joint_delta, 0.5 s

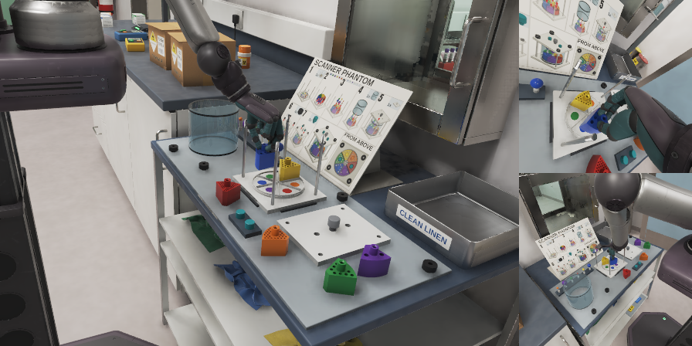R joints -57 69 -39 117 16 -12 61, 482 60 911, 5 -3 -100, 84 -55 6, 8, tips 15 35 124, 24 57 125, 6 57 125, -10 43 56, -22 42 51. Torso joints 857. Base. Camera 48 -814 1317, 39 81 -44, 91 -41 6

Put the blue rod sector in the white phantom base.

R478561496456563551536492t502507498i499495498m500498499r500500500l501499501
